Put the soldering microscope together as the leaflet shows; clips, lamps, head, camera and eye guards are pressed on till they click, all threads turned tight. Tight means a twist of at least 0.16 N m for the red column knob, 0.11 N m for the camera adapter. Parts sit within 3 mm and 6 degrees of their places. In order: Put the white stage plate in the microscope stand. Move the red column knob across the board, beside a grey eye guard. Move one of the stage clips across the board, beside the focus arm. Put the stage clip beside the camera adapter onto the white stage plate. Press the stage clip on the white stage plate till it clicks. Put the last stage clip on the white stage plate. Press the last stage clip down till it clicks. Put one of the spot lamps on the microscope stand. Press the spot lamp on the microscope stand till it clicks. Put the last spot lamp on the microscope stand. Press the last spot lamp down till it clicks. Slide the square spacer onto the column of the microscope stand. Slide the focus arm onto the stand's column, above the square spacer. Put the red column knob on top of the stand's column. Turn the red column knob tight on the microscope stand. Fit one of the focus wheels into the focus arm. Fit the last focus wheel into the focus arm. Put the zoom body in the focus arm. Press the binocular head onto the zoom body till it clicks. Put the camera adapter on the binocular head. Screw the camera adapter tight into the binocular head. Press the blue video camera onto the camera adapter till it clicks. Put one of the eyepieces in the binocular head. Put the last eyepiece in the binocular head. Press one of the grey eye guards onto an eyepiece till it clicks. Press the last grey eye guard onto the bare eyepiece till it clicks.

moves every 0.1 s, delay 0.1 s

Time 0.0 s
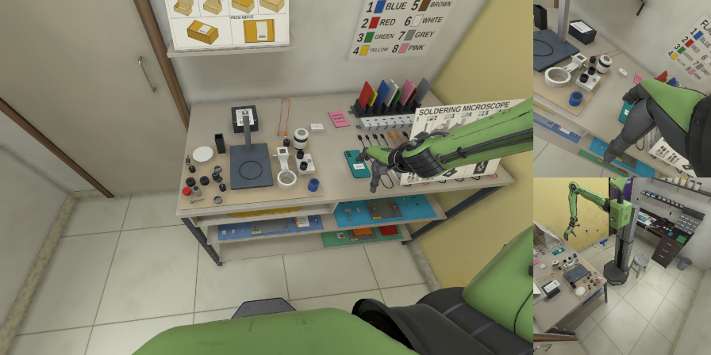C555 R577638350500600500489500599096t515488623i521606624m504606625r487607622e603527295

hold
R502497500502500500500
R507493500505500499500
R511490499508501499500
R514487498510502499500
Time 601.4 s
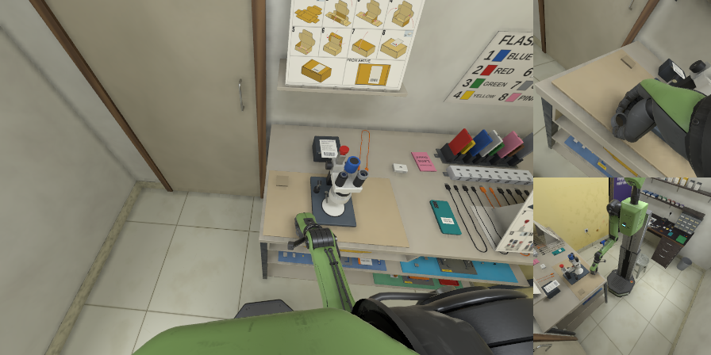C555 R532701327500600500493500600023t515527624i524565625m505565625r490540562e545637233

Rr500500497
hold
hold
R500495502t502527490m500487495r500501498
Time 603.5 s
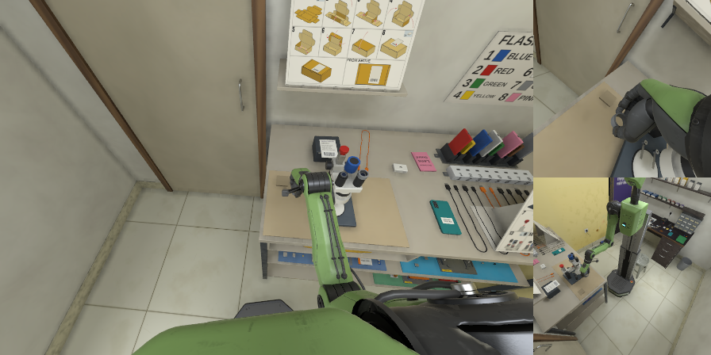C555 R526672356500600500491500600023t515527624i524564625m506565625r490543556e541635260

B500500502
B500500507
B500500516
B500500524
R499500500 B500500532
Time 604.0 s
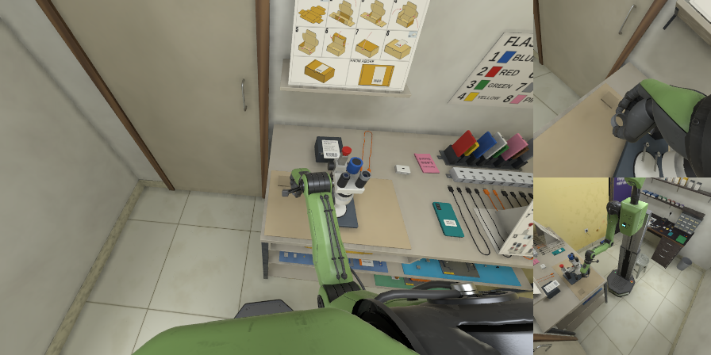C555 R526672356500600500491500600023t515527624i524564625m506565625r490543556e540636261

B500500539
R499500500 B500500547
B500500553
B500500559
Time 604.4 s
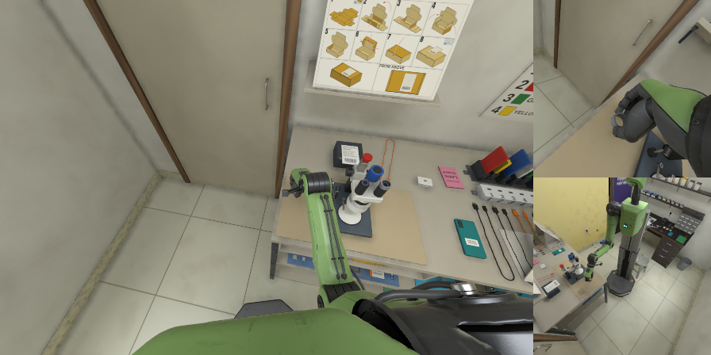C555 R526672356500600500491500600023t515527624i524564625m506565625r490543556e540636260

B500500564
R499500500 B500500569
B500500574
B500500577
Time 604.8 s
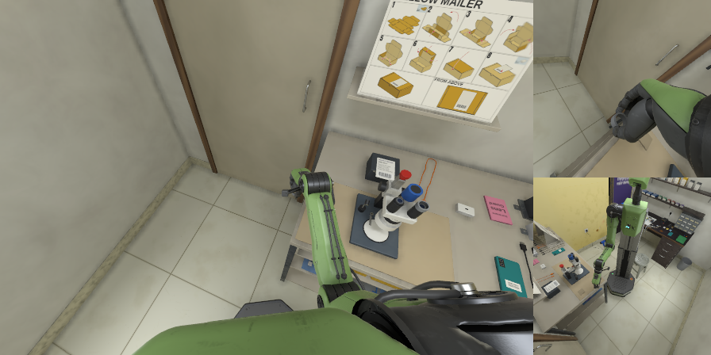C555 R526672356500600500491500600023t515527624i524564625m506565625r490543556e539636261

R499499500t501527491 B500500580
B500500582
R499500500 B500500583
B500500583
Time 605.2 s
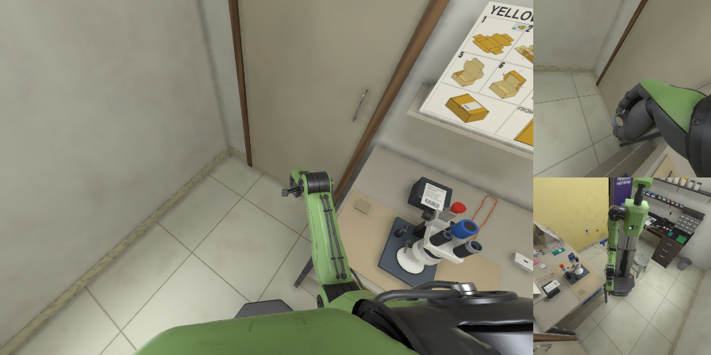C555 R526671356500600500491500600023t514527624i524564625m506565625r490543556e540635260

B500500583
B500500581
B500500579
B500500576
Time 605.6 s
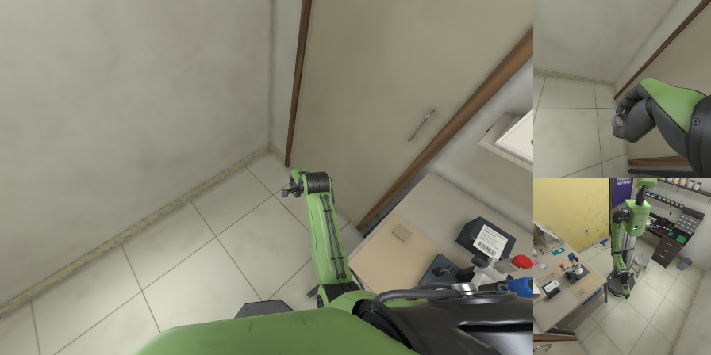C555 R526672356500600500491500600023t514527624i524564625m506565625r490543556e540635260

B500500573
B500500568
B500500563
R500500500 B500500557
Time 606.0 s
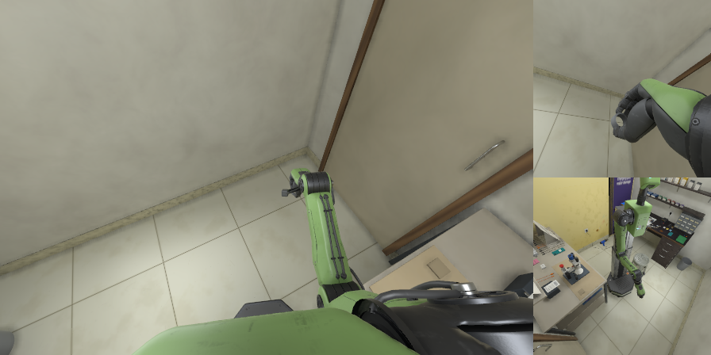C555 R526672356500600500491500600023t514527624i524564625m506565625r490543556e539635261

B500500551
B500500544
B500500536
R500499499 B500500529
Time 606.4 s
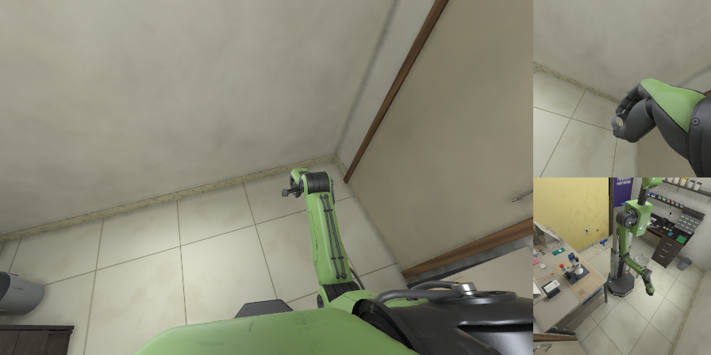C555 R526672356500600500491500600023t514527624i524564625m506565625r490543556e540635260

R501499499 B500500521
Rt504527490 B500500513
B500500505
R500500500 B496500501
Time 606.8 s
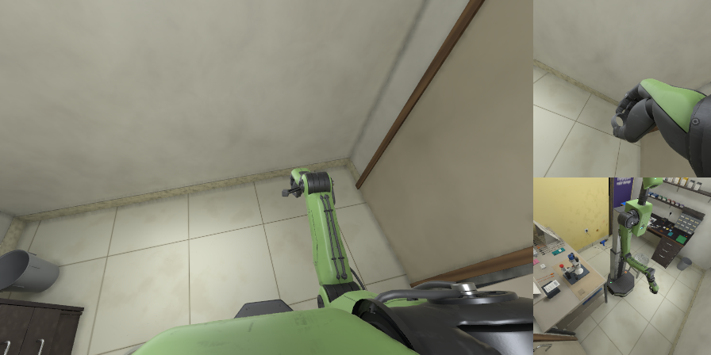C555 R527671356500600500491500600023t514527624i524564625m506565625r490543556e541636260

B490500500
B482500499
B474500499
B467500500
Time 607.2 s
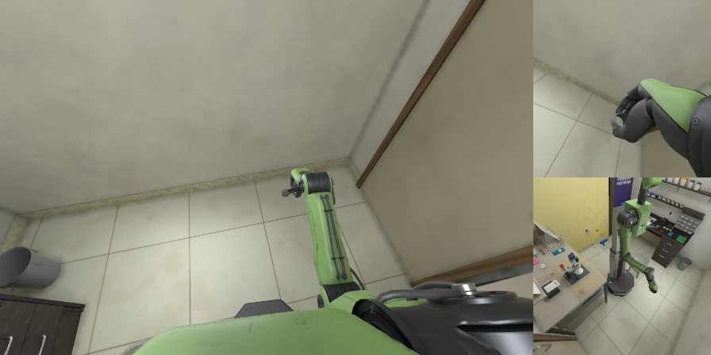C555 R527672355500600500491500600023t515527624i524564625m506565625r490543556e541635258

B461500500
B455500500
B449500500
B444500500
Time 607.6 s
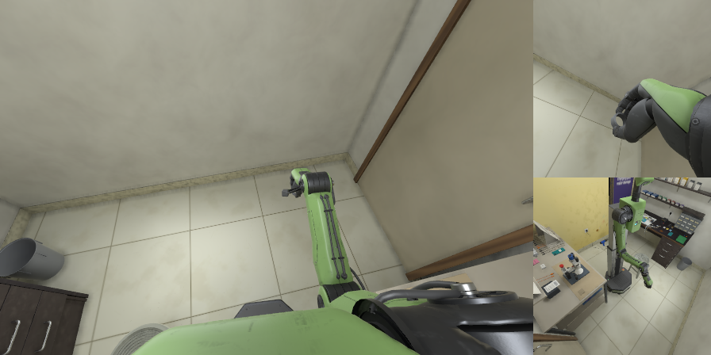C555 R527672355500600500491500600023t515527624i524564625m506565625r490543556e541635257

B439500500
B436500500
B433500500
B430500500
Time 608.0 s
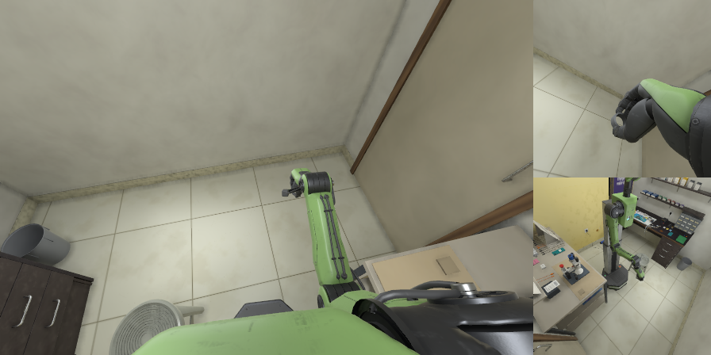C555 R526671356500600500491500600023t515527624i524564625m506565625r490543556e541636256

B428500500
B428500500
B428500500
B429500500
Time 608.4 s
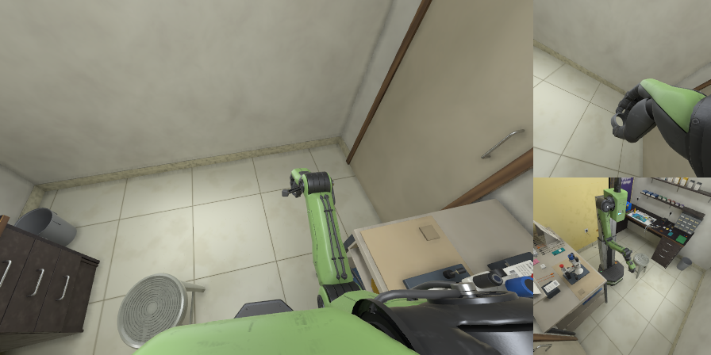C555 R526671356500600500491500600023t515527624i524564625m506565625r490543556e541636256

B431500500
B434500500
B437500500
B441500500
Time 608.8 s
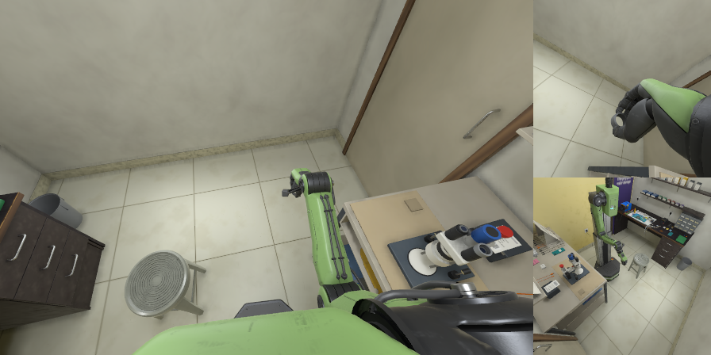C555 R526671356500600500491500600023t515527624i524564625m506565625r490543556e541636261

B446500500
R500501501 B450500500
B456500500
B463500500
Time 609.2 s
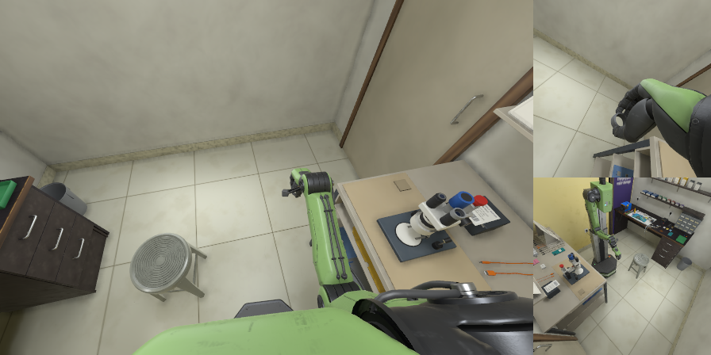C555 R527671356500600500491500600023t515527624i524564625m506565625r490543556e541636258

B470500500
B477500500
B484500500
B492500500
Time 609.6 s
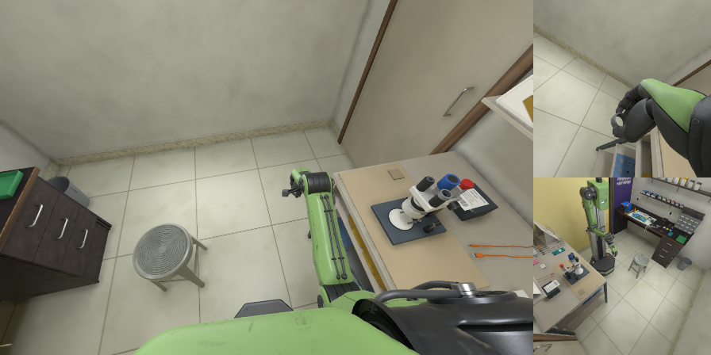C554 R527671356500600500491500600023t515527624i524564625m506565625r490543556e541636261

B498500497
B500500488
B500500476
B500500463
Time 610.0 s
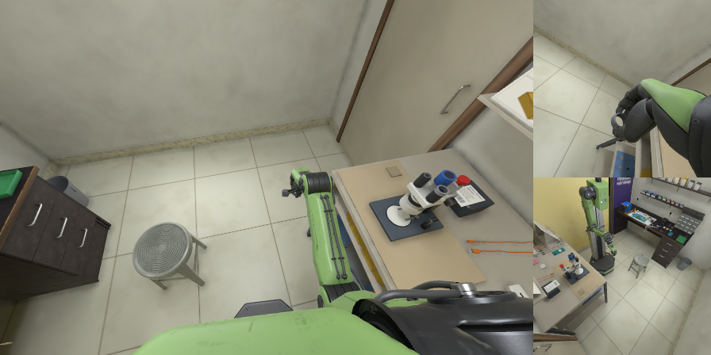C555 R527672355500600500491500600023t515527624i524564625m506565625r490543556e541635259

R501499498 B500500451
B500500441
R501500500 B500500434
Rt502527491i497485495 B500500429
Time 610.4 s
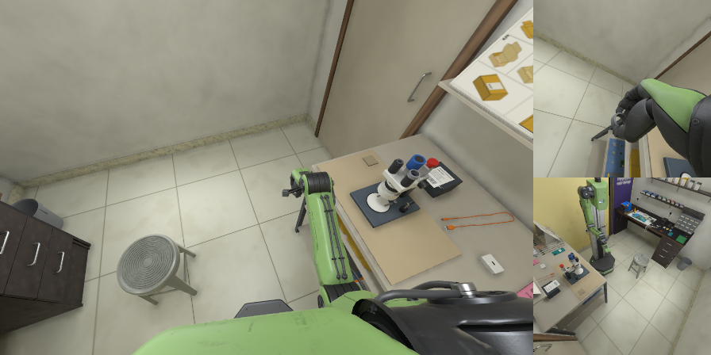C555 R527672356500600500491500600023t515527624i524564625m506565625r490543556e542636259

B500500425
B500500423
B500500424
B500500428
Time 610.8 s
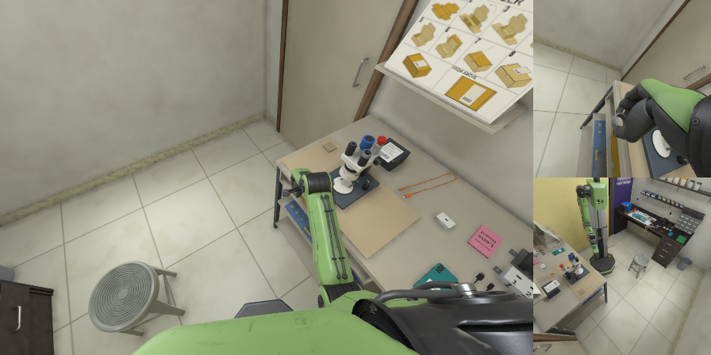C555 R527672356500600500491500600023t515526624i523564625m506565625r490543556e541636260

R500500500 B500500433
B500500440
B500500448
B500500459
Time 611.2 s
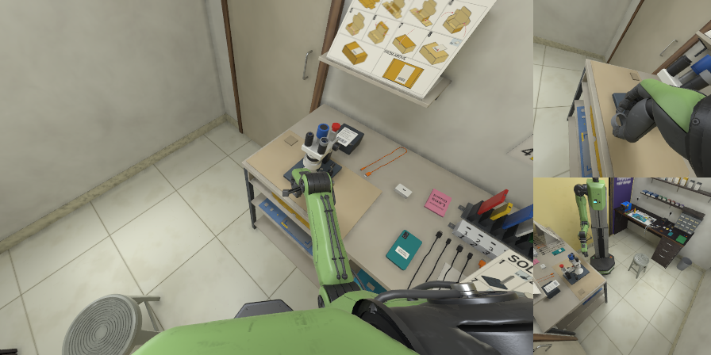C555 R527672356500600500491500600023t515526624i523564625m506565625r490543556e541636260

R500500500 B500500472
R499500500 B500500485
R498500501
hold
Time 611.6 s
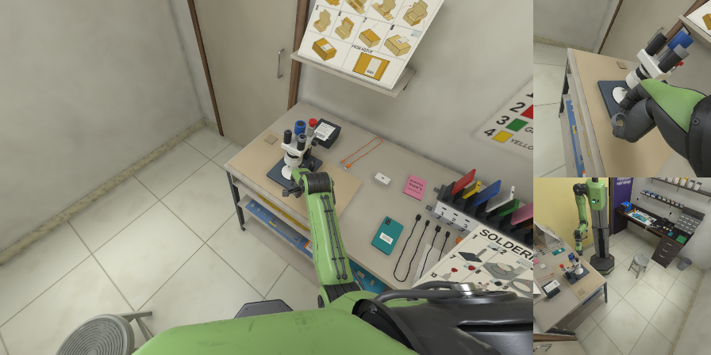C555 R527672356500600500491500600023t515526624i523564625m506565625r490543556e540636260

hold
hold
hold
R496496506
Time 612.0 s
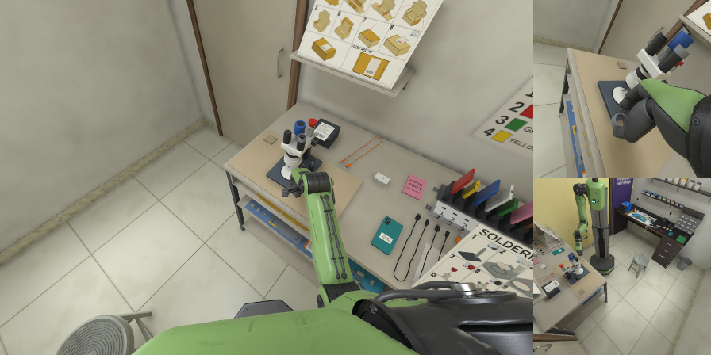C555 R526672356500600500491500600023t515526624i523564625m506565625r490543556e541635260

R492491513500500501500
R488486520500499502500
R485482524500499502500
R482476528500499502500
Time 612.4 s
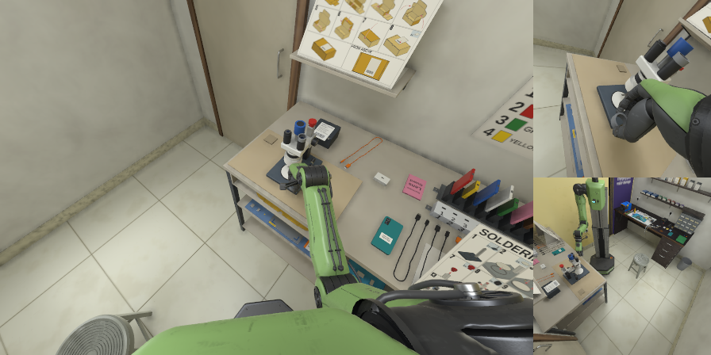C555 R524668361498600500490500600023t515526624i523564625m506565625r490543556e538634266

R480472530500498503500
R478469530500498503500
R477467529500497503500
R478465528500497502500
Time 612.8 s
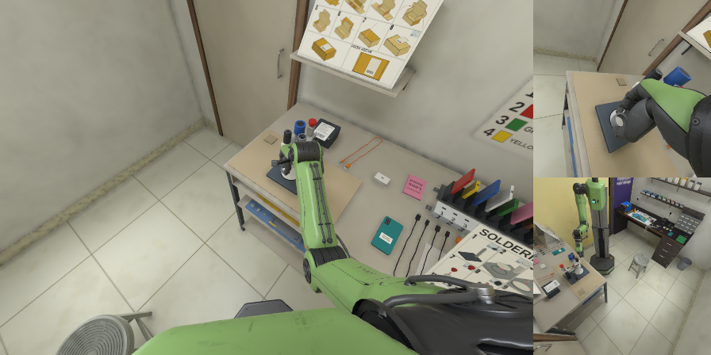C555 R515657373494600500488500599023t515526624i523564625m506565625r490543556e533628280

R479464526500497502500
R486464526500497500500
R495464528501498499500
R509470527501500497500
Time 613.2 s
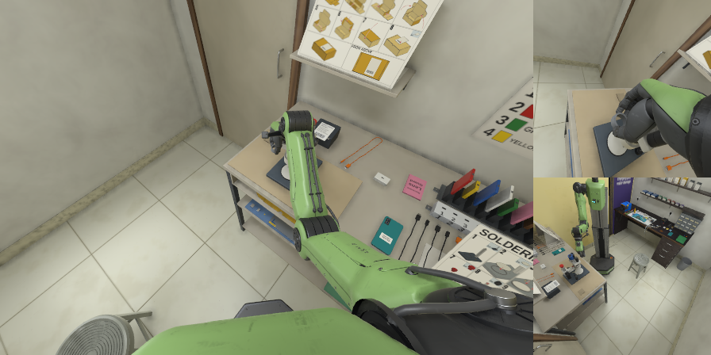C555 R507641385492600499483500599023t515526624i523564625m506565625r490543556e528618294

R521480524501501495500
R525490520501502495500
R523497516501502496500t501527491
R516503510
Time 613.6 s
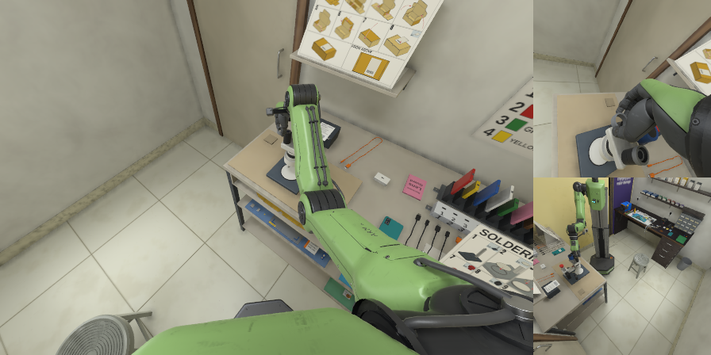C555 R513632396498600500484500599023t515526624i523564625m506565625r490543556e531609304

R509506506501501498500
R505505503
R502501501
hold
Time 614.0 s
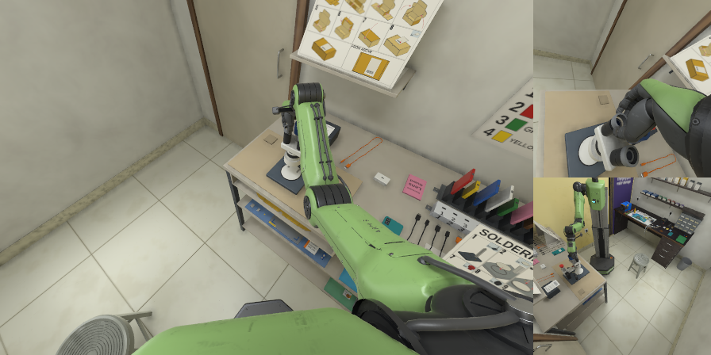C555 R518634399501600501485499599023t514526624i523564625m506565625r490543556e533608306

hold
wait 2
R499501500499500500500
R500503500
R500503500
